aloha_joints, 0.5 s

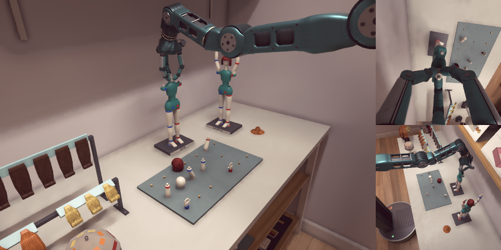R joints 0 73 39 -14 -76 -159, 731 -29 317, -3 1 -100, -92 38 3, 9, tips 0 -12 151, 11 7 151, -12 7 151. Torso joints 677. Base. Camera -10 674 596, 61 -66 -44, -74 -67 -2
[0.007, 1.270, 0.689, -0.242, -1.333, -2.773, 0.06, 0.000, -0.012, 0.151, 0.011, 0.007, 0.151, -0.012, 0.007, 0.151, 0.677, 0.000, 0.000, 0.000]

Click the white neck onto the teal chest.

[0.008, 1.265, 0.649, -0.244, -1.292, -2.763, 0.06, 0.000, 0.006, 0.141, -0.013, -0.008, 0.132, 0.013, -0.007, 0.134, 0.677, 0.000, 0.000, 0.000]
